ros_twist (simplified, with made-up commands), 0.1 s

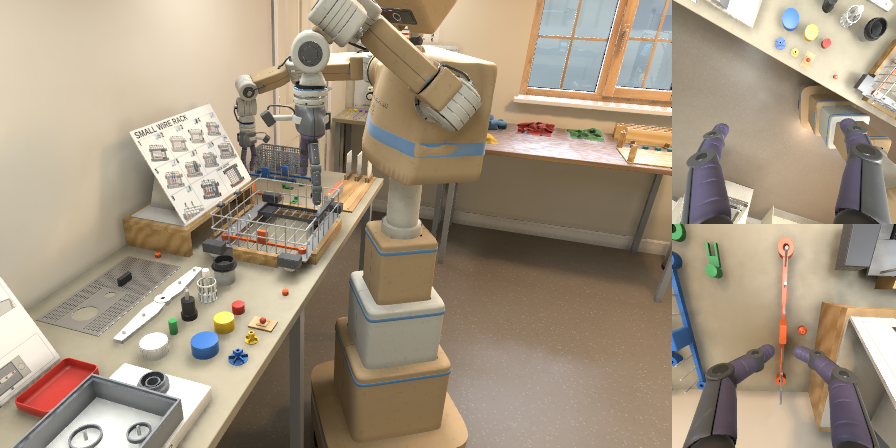R 436 -507 106, 0 1 -100, 50 87 1, 21, tips 0 -19 146, 0 18 147. L 370 421 397, 0 0 -100, 0 -100 0, 126, tips 0 75 146, 0 -74 147. Base. Camera 522 1272 725, -21 -88 -43, -97 22 3

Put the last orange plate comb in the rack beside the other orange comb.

right_twist: {linear: {x: -0.007, y: -0.008, z: -0.031}, angular: {x: 0.00, y: 0.00, z: 0.00}}
right_gripper: {position: 0.021}
right_thumb: {thumb_x: 0.000, thumb_y: 0.000, thumb_z: 0.000}
right_index: {index_x: 0.000, index_y: 0.000, index_z: 0.000}
left_twist: {linear: {x: 0.000, y: 0.000, z: 0.000}, angular: {x: 0.00, y: 0.00, z: 0.00}}
left_gripper: {position: 0.126}
left_thumb: {thumb_x: 0.000, thumb_y: 0.000, thumb_z: 0.000}
left_index: {index_x: 0.000, index_y: 0.000, index_z: 0.000}
cmd_vel: {linear: {x: 0.000, y: 0.000}, angular: {z: 0.00}}
